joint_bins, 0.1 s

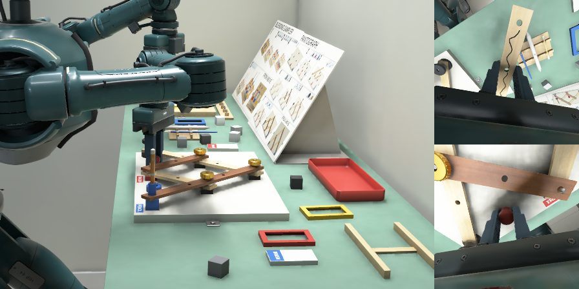R joints 94 -6 -92 103 -87 87 135, 281 112 18, 0 0 -100, -45 -89 0, 23. L joints 147 91 -120 120 103 -113 -8, 310 412 140, 0 0 -100, 64 77 0, 25. Torso joints 243. Base. Camera 260 -1401 442, 10 96 -25, 100 -10 2

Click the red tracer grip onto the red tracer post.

131 129 132 128 132 131 127 42 128 128 128 128 128 128 128 44 128 128 128 128
